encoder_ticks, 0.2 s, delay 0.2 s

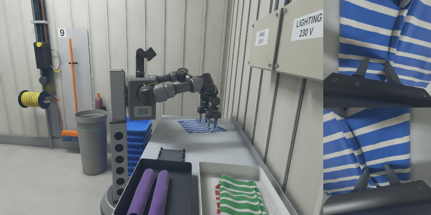R joints 104 1 -124 71 -63 26 71, 594 -82 16, -5 0 -100, 100 0 -5, 44. L joints 104 -1 -123 71 -63 26 74, 584 59 16, -5 0 -100, -100 0 5, 44. Torso joints 624. Base. Camera -124 -1482 558, 21 94 -25, 98 -22 1
3228,2065,640,2859,1333,2344,2861,44,3229,2036,647,2860,1334,2347,2890,44,624,0,0,2048

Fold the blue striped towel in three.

3229,2067,648,2870,1317,2369,2863,80,3231,2041,656,2873,1318,2372,2892,79,624,0,0,2048
